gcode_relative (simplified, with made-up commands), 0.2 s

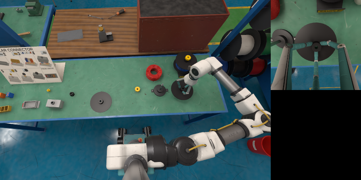R 442 -381 68, 0 0 -100, -53 -85 0, 32, tips 0 -20 198, 19 12 199, -20 13 199. Base. Camera 94 -14 984, 36 -1 -93, -5 -100 -1

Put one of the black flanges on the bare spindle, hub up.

G91 G1 X2.8 Y21.9 Z38.3 A-0.5 B0.4 C0.0 S29.4
M100 (thumb) 0.0 5.3 -2.4
M100 (index) -7.6 -5.3 -5.8
M100 (middle) 7.5 -5.0 -5.7
